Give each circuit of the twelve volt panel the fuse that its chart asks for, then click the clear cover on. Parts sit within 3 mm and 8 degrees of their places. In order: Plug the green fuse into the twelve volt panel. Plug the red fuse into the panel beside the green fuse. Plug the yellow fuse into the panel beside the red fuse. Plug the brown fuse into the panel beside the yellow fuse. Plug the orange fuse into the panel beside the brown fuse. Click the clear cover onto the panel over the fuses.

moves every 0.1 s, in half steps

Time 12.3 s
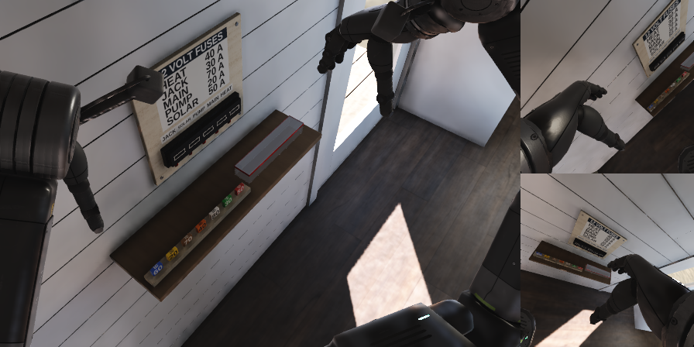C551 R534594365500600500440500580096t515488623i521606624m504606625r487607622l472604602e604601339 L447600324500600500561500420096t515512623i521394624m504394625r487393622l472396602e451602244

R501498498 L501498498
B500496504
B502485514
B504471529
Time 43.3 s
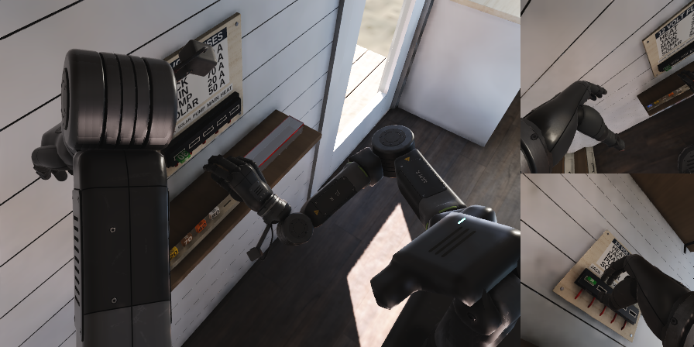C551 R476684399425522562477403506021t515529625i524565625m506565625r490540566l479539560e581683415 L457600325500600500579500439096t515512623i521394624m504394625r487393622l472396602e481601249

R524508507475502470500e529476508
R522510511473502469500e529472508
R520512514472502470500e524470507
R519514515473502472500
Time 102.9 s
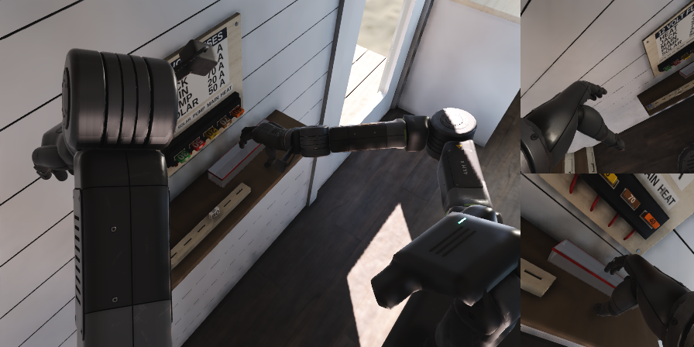C551 R500717443473594521426466558073t515505625i524590625m507594626r490540566l479539559e610671417 L457600325500600500579500439096t515512623i521394624m504394625r487393622l472396602e481601249

R529508476i499497500m500488500
R525508481i500497500m500488499
R520508485m499487499
R512508489m499487499
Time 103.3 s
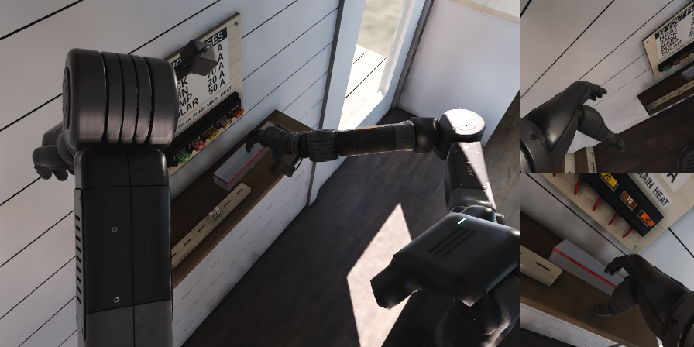C551 R504717440473594521426466558070t515505625i524588625m507592625r490540566l479539559e614671416 L457600325500600500579500439096t515512623i521394624m504394625r487393622l472396602e481601250

R507508493m499487499
Rm499487499
hold
Rm499488499
Ri501500500
Ri500501500
Rm500489500
hold
R504506498
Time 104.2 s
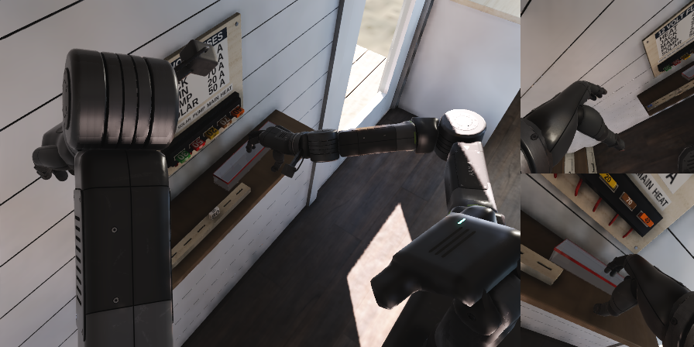C551 R504717439473594521426465558068t515505625i524588625m506588625r490540566l479539559e614671416 L457600325500600500579500439096t515512623i521394624m504394625r487393622l472396602e481601250

R501498498m500490500
R498490499
R496484499
R489482505m500496500
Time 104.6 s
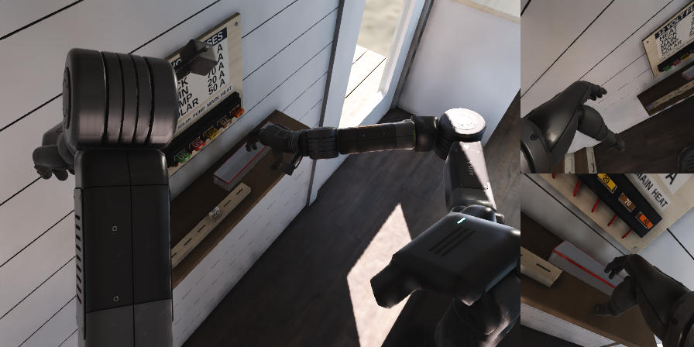C551 R504716440474594520426467559064t515505625i524588625m506579625r490540566l479539559e614670416 L457600326500600500579500439096t515512623i521394624m504394625r487393622l472396602e481601250

R480482515500500497500m500505500
R471488521498500496500m500509500
R467494523496500495500m500509500
R471502521
